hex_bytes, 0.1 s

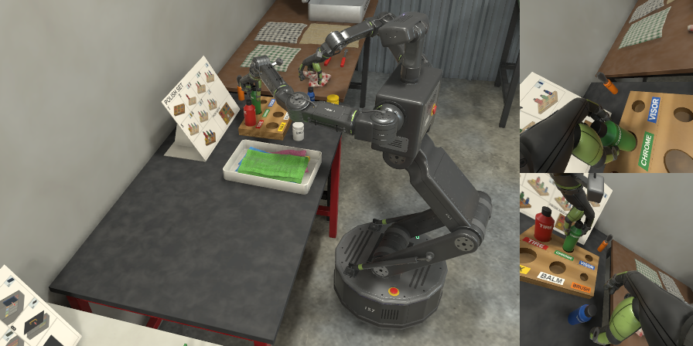R 162 1042 1994, 0 100 0, -82 -1 57, 70, tips 15 4 125, 24 90 126, 7 89 126, -10 40 66, -22 39 59. L -92 1084 1952, 0 100 0, 53 0 -85, 34, tips 15 -18 124, 24 -68 125, 7 -65 125, -10 -43 56, -22 -42 51. Base. Camera 1206, -4 61 79, 100 6 0

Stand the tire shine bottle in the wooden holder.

80080080080080080044A8008008008008008008008008008008008008008008007FC807822800800800CD5800800800800800800800800800800800800800800800800800800
